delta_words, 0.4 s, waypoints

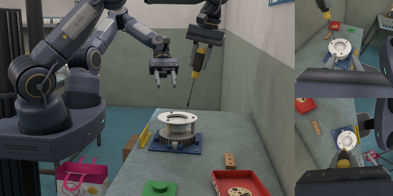R 162 142 1014, -20 98 6, -91 -21 35, 29. L 70 233 1149, 7 57 -82, -100 0 -9, 48. Base. Camera 415, 0 24 97, 100 0 0

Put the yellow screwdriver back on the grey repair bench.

R left 22 down 12 near 43 tipaway 10 cw 38 tipleft 12 close 29 L right 8 up 14 near 42 ccw 3 B500500500
